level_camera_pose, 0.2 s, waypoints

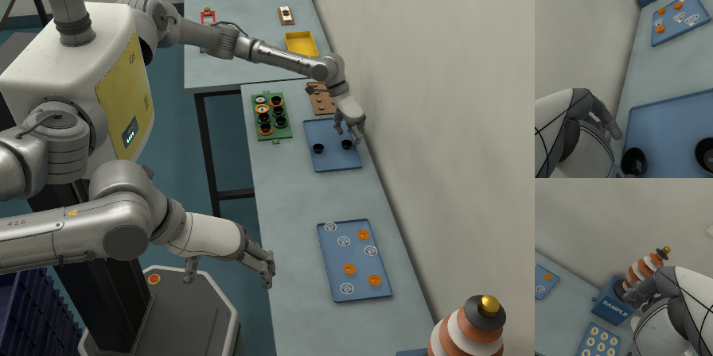R -84 679 466, 5 100 0, 100 -5 2, 104, tips 9 -10 133, 25 112 135, 7 113 135, -11 113 131. L 221 1078 1236, 2 100 -3, -59 4 81, 29, tips 15 -19 122, 16 -82 124, 7 -47 80, -11 -43 71. Base. Camera 1920, -2 71 70, 100 3 0
R479670367505600500600495502104t500500500i500500500m500500500r500500500 L555770559502600497441504581029t500500500i500500500m500500500r500500500 B500500500

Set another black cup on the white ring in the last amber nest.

L556771559502600497441504580030r500500499
